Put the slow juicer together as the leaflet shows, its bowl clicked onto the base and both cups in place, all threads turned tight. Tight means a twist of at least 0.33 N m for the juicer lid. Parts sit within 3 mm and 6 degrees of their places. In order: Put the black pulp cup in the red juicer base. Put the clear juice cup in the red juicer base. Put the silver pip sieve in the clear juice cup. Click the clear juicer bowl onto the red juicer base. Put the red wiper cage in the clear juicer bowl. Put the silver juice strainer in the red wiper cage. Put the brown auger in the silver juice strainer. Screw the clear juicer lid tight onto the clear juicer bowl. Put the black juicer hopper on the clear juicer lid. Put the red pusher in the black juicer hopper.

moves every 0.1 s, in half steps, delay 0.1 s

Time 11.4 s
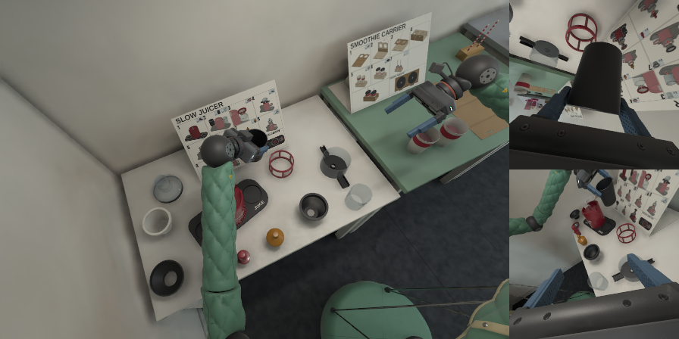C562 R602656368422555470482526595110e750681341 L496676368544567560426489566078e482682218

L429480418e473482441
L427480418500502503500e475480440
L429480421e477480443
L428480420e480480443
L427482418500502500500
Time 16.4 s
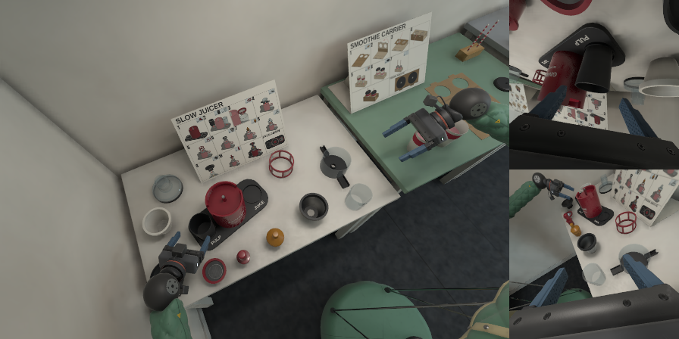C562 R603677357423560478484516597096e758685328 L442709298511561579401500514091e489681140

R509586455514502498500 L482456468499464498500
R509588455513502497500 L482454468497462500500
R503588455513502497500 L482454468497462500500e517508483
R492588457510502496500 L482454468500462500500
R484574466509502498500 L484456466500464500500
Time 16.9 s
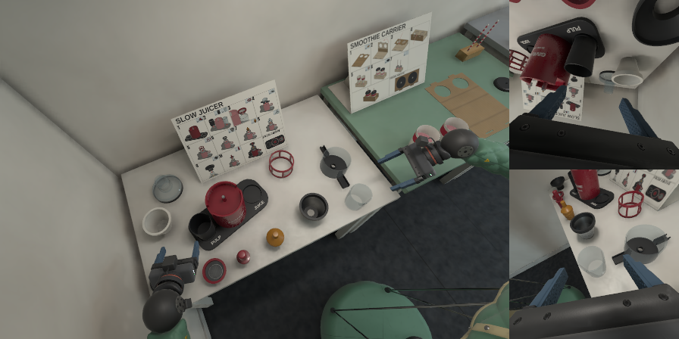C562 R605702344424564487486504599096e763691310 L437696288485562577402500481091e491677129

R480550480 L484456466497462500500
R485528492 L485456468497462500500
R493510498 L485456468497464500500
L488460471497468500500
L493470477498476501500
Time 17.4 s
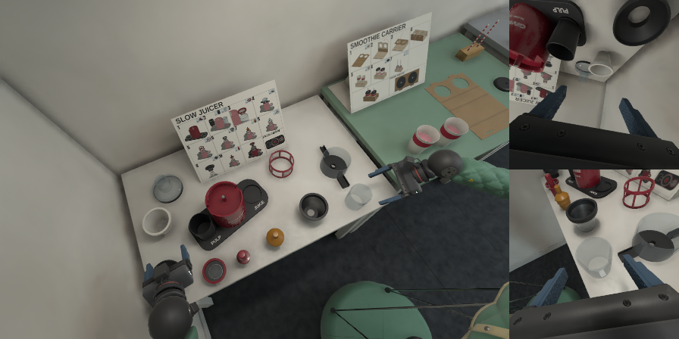C562 R600714339425565490487500599096e759698303 L432685278460564566415500448091e497683129

L497480484498486501500
L499490493500494500500
hold
hold
L503496500
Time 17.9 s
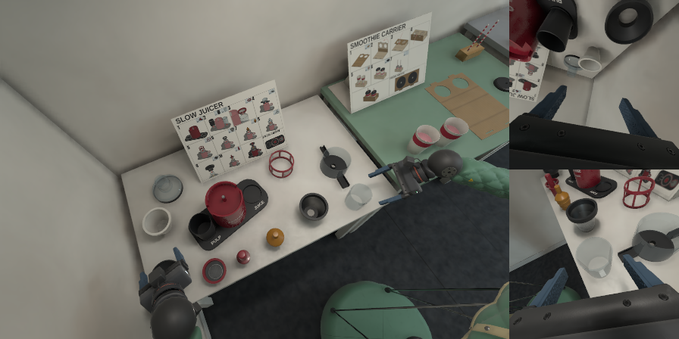C562 R600714339425565490487500599096e759698303 L430681275452564560422500438091e498685130

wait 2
R506496500
L506496500
hold
L503496500
hold
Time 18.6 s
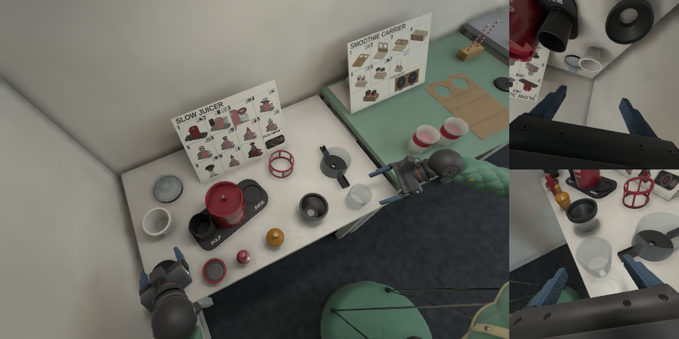C562 R601714339425565490487500599096e760697304 L430681275452564560422500438091e498685130

R499500498
R485514497
R469528495
R461534494
R458536494502500499500
R466530495
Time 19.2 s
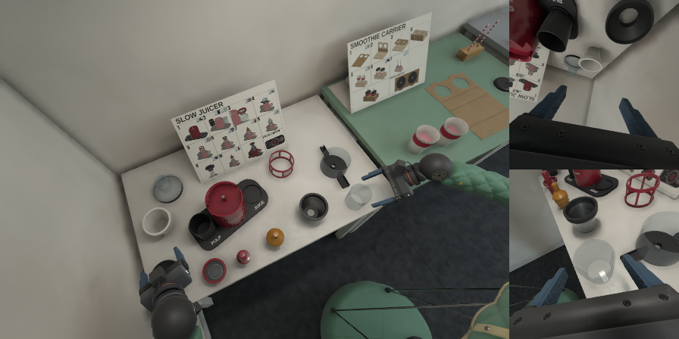C562 R594720338425565490487500599096e753702303 L430681275452564560422500438091e498685130

R478518496
R490508498
hold
hold
R503498500500500500478
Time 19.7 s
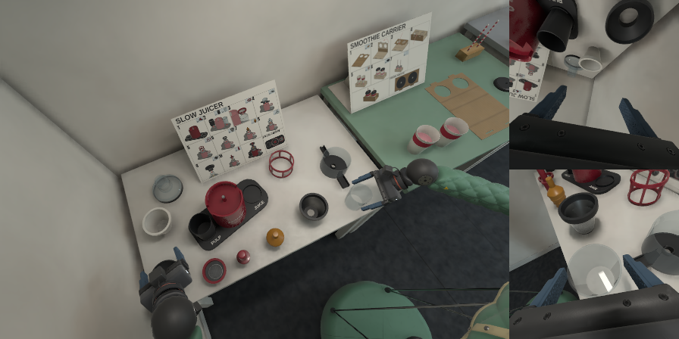C562 R588725338425566491487500599096e747707302 L430681275452564560422500438091e498685130

hold
hold
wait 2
R503498500498500501494
hold
hold
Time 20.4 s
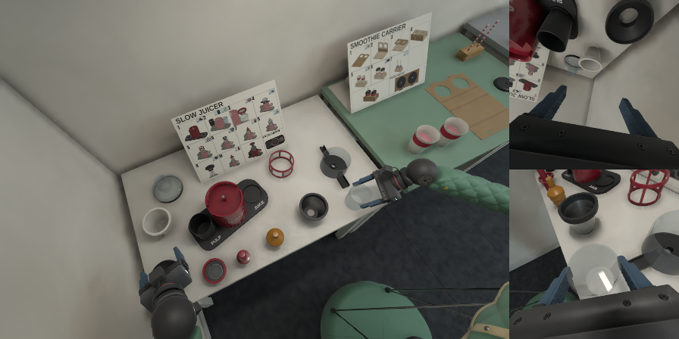C562 R588725338425566490487500599078e747707302 L430681275452564560422500438091e498685130

hold
R500474500501500507506e498504494
R497446505500502516500
R480428523501504523500
R462420541501506528500
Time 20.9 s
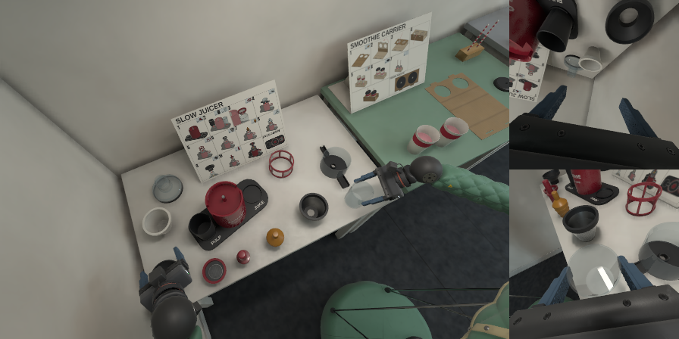C562 R587717339420560491488499599078e748707301 L430681275452564560422500438091e498685130

R445420550501504531500
R437430549499500530500
R421448534498488523500
R407466512499476514500
R400476497499468508500e391512576
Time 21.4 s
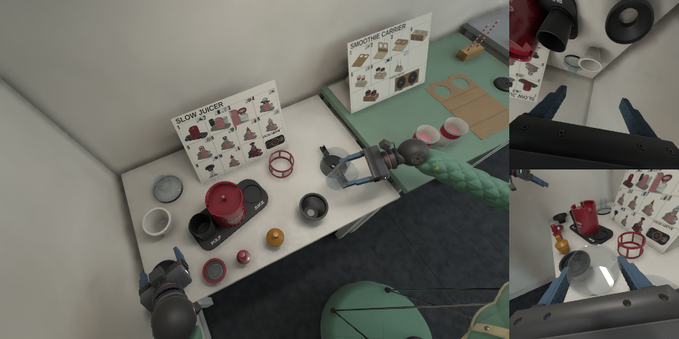C562 R568700350409539487484497599078e734711309 L430681275452564560422500438091e498685130

R401484490498466504500e384508571
R402488487500464503500e380504567
R404488487500464503500e375498560
R404486487500464503500e373492555
R400486489500466503500e367488551
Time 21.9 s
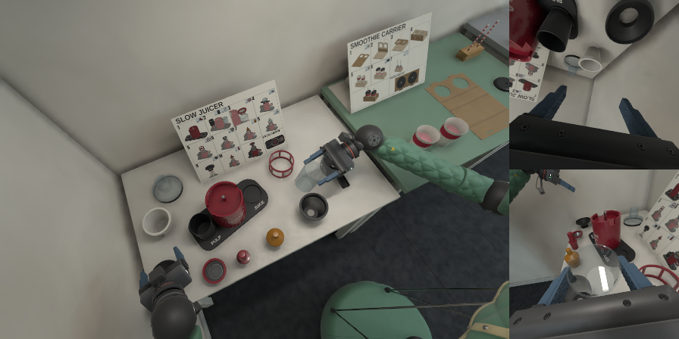C562 R540697347417535457453496588078e703713327 L430681275452564560422500438091e498685130

R404498493502476496500e377484541
R403508494505488490500
R405520500508504482500
R408530503512518477500
R412534505513524475500
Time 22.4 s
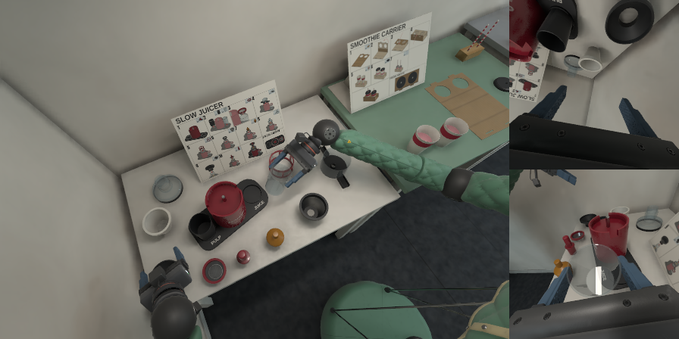C562 R512700346426544449442499582078e672708338 L430681275452564560422500438091e498685130

R415536505513524475500e413482506
R420542506512522477500e411484498
R430548505510520478500
R459548504507514486500
R483542502505508493500
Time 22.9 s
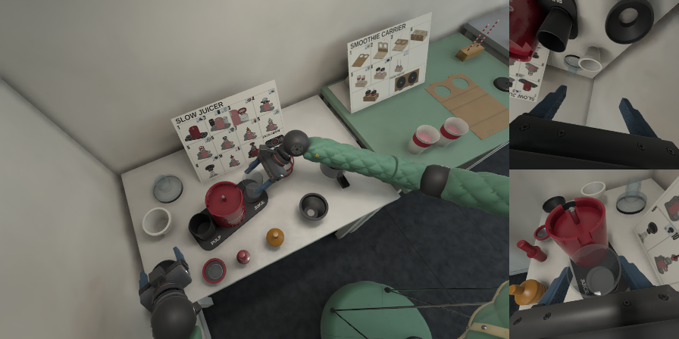C562 R489712347430564468458500591078e650703340 L430681275452564560422500438091e498685130

R500526500
hold
hold
hold
R500508500
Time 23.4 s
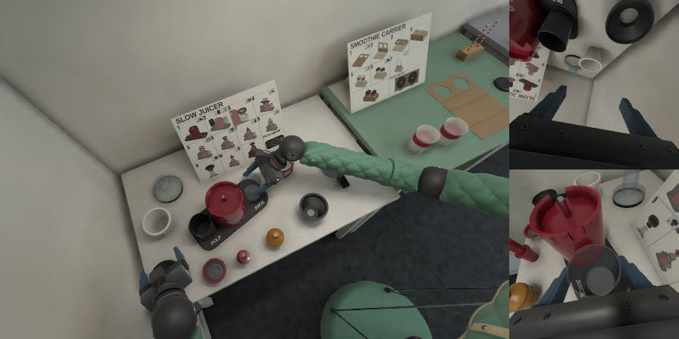C562 R488717347431566470460500592078e649704339 L430680275452564560422500438091e499685130

R500518500
R501522502
R503516500
R503508500
R503500500
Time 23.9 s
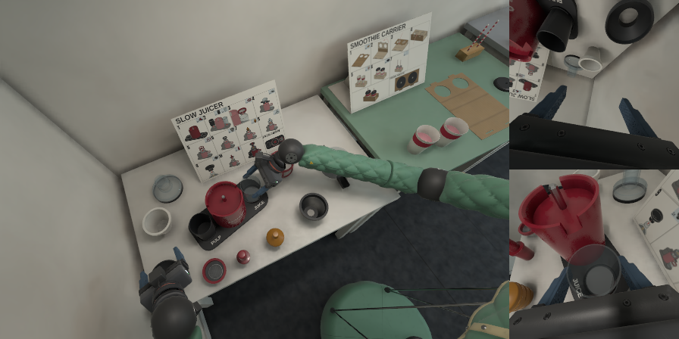C562 R488722348431566470460500592078e649704338 L430681275452564560422500438091e498685130

hold
hold
R503500500500500500513
hold
hold
hold
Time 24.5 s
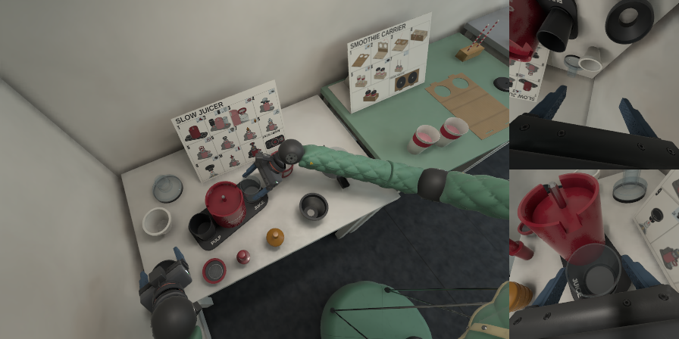C562 R488722348431565470460500592091e649705338 L430681275452564560422500438091e498685130

R506492500 L506498498500500500509
R519480507 L517514496496502498500
R536466514e515496511 L530534492490502495500
R550452521e526496517 L549556489487504491500
R555444524e531490523 L560572487484506487500
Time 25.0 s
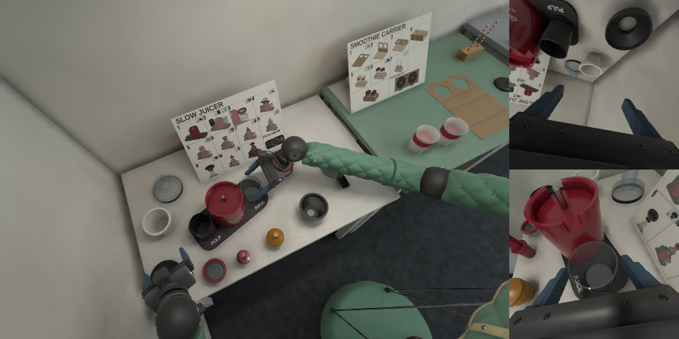C562 R491719349431566470461500592091e652704339 L433685274454567558421499439100e499685129

R548438540497504497500e521482530 L565580486481508487500
R536434554495508497500 L566580485481508487500
R521428567490510495500 L566584485481508487500
R510426576489514494500 L565584486481508487500
R506424580489516494500 L557584493481508487500
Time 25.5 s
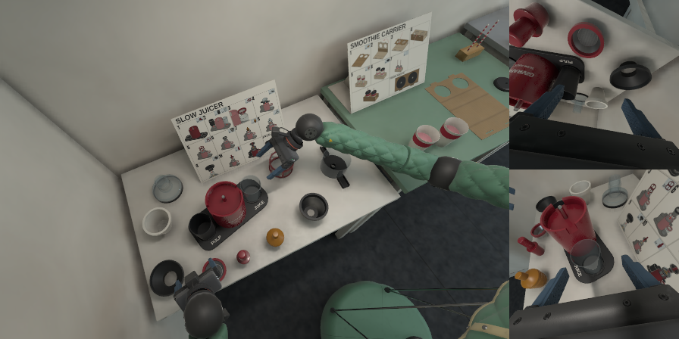C562 R502702362431566471465504594091e658699347 L450707271466581549417499444100e503686125

R507424578488516495500 L546582498485506489500
R509422574488514495500e469462532 L527564503491502492500
R513416573488514495500e468458533 L512546508495502497500
R515418566488516495500e473456534 L502520506
R515412566488516495500e475454535
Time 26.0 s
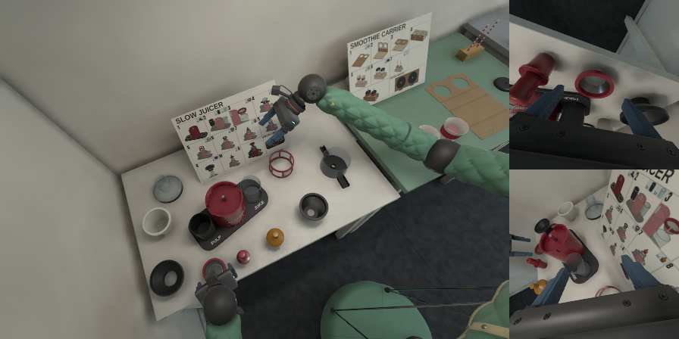C562 R504681383431567473480517596091e653689357 L460727271475588540415500448100e506690127

R517412562488514495500e476454534
R521412561486514496500e478452532
R521412558487514498500e479452531
R520416557487512498500e478452530
R518434542490510498500e480462523
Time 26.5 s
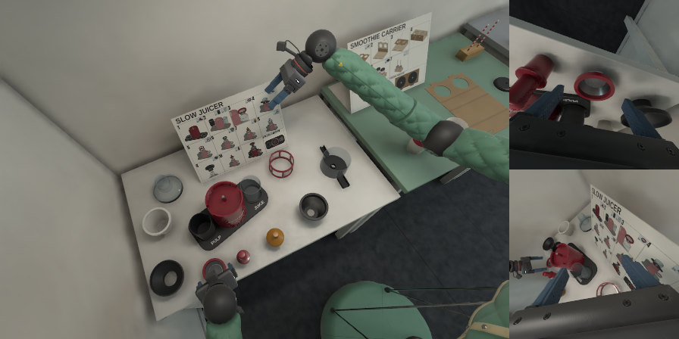C562 R508657401430567475495530595091e650676367 L460728271475588540414500448100e506690127

R512450529493508498500
R507474515
hold
hold
R503496497
